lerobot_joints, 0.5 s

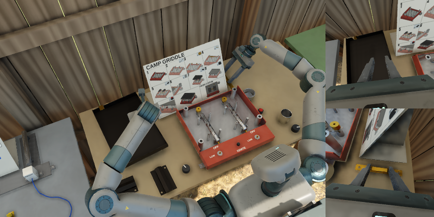R joints 106 39 -98 65 -47 81 -66, 729 -219 21, 0 59 -81, 100 0 1, 65. L joints 150 58 -113 115 -80 83 54, 566 339 192, 58 0 -82, 1 -100 0, 38. Torso joints 440. Base. Camera -149 462 1239, 55 -18 -82, -37 -93 -5
{"right_j1.pos": 105.7, "right_j2.pos": 39.3, "right_j3.pos": -97.9, "right_j4.pos": 64.9, "right_j5.pos": -47.5, "right_j6.pos": 81.1, "right_j7.pos": -65.5, "right_grip.pos": 51, "left_j1.pos": 149.5, "left_j2.pos": 58.2, "left_j3.pos": -113.1, "left_j4.pos": 115.1, "left_j5.pos": -79.7, "left_j6.pos": 83.0, "left_j7.pos": 53.9, "left_grip.pos": 30, "t1.pos": 439.7, "forward.pos": 0.0, "left.pos": 0.0, "turn_left.pos": 0.0}

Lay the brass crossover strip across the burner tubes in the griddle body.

{"right_j1.pos": 106.6, "right_j2.pos": 39.3, "right_j3.pos": -97.7, "right_j4.pos": 64.9, "right_j5.pos": -47.4, "right_j6.pos": 81.7, "right_j7.pos": -64.6, "right_grip.pos": 40, "left_j1.pos": 149.6, "left_j2.pos": 58.3, "left_j3.pos": -113.1, "left_j4.pos": 115.1, "left_j5.pos": -79.7, "left_j6.pos": 83.0, "left_j7.pos": 53.9, "left_grip.pos": 30, "t1.pos": 439.7, "forward.pos": 0.0, "left.pos": 0.0, "turn_left.pos": 0.0}
